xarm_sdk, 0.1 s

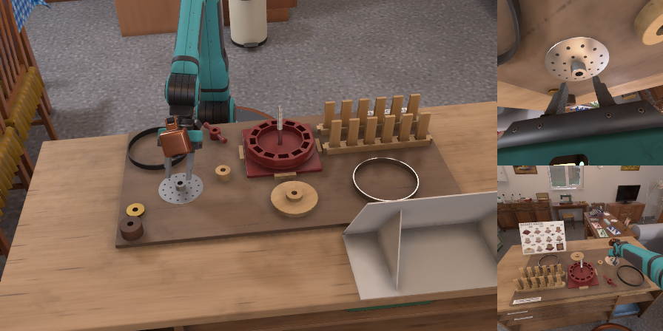R 635 -54 62, 57 -10 -81, 18 98 0, 46. Camera 1721 183 1049, -75 -3 -66, 0 100 -4
arm.set_servo_cartesian([635.0, -53.8, 62.2, 179.9, 35.6, 169.8])
arm.set_gripper_position(358)

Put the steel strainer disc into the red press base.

arm.set_servo_cartesian([635.8, -52.4, 43.0, 179.8, 35.6, 169.8])
